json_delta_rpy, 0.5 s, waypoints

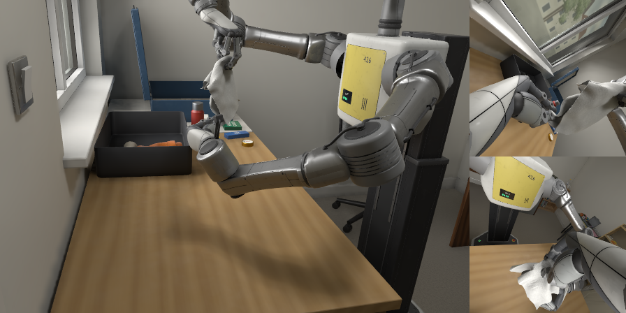R 552 -15 402, 4 -4 -100, -72 69 -5, 1, tips 18 46 132, 24 64 136, 8 62 134, -11 47 60. L 586 33 242, -61 -79 8, -78 61 14, 0, tips 18 -46 134, 27 -56 136, 7 -50 133, -11 -46 60. Base. Camera 791 1065 551, -24 -90 -36, -97 23 5

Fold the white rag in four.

{"right": {"position": {"x": 0.8, "y": 0.1, "z": 13.5}, "grip": 0.00, "thumb": {"thumb_x": 2.0, "thumb_y": 20.8, "thumb_z": -10.0}, "index": {"index_x": -1.3, "index_y": -14.3, "index_z": -5.5}, "middle": {"middle_x": -1.3, "middle_y": -11.6, "middle_z": -5.9}, "ring": {"ring_x": 0.0, "ring_y": 0.0, "ring_z": -0.1}}, "left": {"position": {"x": 0.5, "y": 0.9, "z": 12.2}, "thumb": {"thumb_x": 2.9, "thumb_y": -28.4, "thumb_z": -12.9}, "index": {"index_x": -6.0, "index_y": 17.1, "index_z": -7.4}, "middle": {"middle_x": -1.1, "middle_y": 9.7, "middle_z": -5.8}, "ring": {"ring_x": 0.0, "ring_y": -1.1, "ring_z": -0.2}}}
